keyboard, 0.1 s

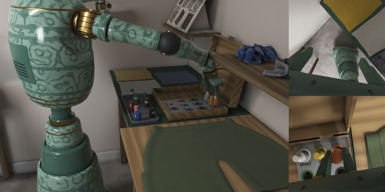R 351 542 1298, 33 94 10, 28 0 -96, 24. L -268 290 1830, 0 100 0, 72 0 -70, 110. Base. Camera 630, 0 38 92, 100 1 0

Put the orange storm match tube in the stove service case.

R> f2 s1 x3
